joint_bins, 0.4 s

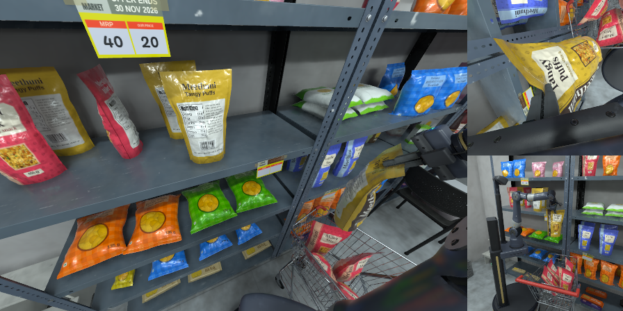R joints 43 14 68 36 96 7, 443 -174 1332, 42 42 -81, -57 -57 -59, 2. Torso joints 577. Base. Head 13 38. Camera 25 173 1616, 77 18 -61, 23 -97 0

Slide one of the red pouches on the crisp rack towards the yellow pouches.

145 160 122 91 118 91 0 128 128 128 128 128 128
